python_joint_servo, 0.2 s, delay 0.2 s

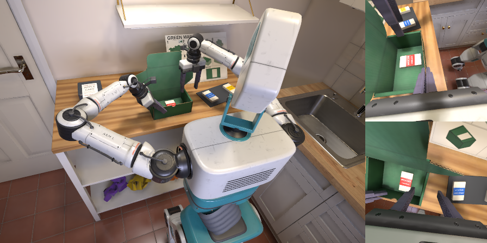R joints 104 5 -84 53 97 -104 40, 554 -40 116, 0 0 -100, 17 -99 0, 76. L joints 109 55 -108 103 -52 58 -50, 470 124 58, 4 -62 -79, -100 -7 0, 3. Torso joints 309. Base. Camera -276 339 767, 65 -29 -71, -32 -94 9
right.servo_j([1.809, 0.087, -1.458, 0.922, 1.688, -1.819, 0.697])
right.gripper.move(0.076)
left.servo_j([1.898, 0.957, -1.877, 1.789, -0.905, 1.014, -0.868])
left.gripper.move(0.003)
torso.move(0.309)
base.move(0.000, 0.000, 0.000)

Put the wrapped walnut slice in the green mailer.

right.servo_j([1.777, 0.363, -1.474, 1.064, 1.664, -1.819, 0.440])
left.servo_j([1.898, 0.957, -1.876, 1.789, -0.905, 1.015, -0.869])
left.gripper.move(0.000)
